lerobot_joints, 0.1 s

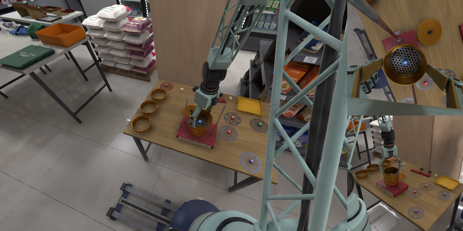R joints -23 36 127 0 18 -41, 581 239 187, 0 0 -100, 90 -44 0, 156. Torso joints 166. Base. Camera 51 235 854, 58 21 -79, 34 -94 0
{"j1.pos": -23.4, "j2.pos": 35.8, "j3.pos": 126.6, "j4.pos": 0.3, "j5.pos": 17.8, "j6.pos": -40.9, "grip.pos": 89, "t1.pos": 166.2, "forward.pos": 0.0, "left.pos": 0.0, "turn_left.pos": 0.0}

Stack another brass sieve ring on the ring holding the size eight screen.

{"j1.pos": -23.4, "j2.pos": 35.8, "j3.pos": 126.6, "j4.pos": 0.3, "j5.pos": 17.8, "j6.pos": -40.9, "grip.pos": 92, "t1.pos": 166.2, "forward.pos": 0.0, "left.pos": 0.1, "turn_left.pos": 0.0}
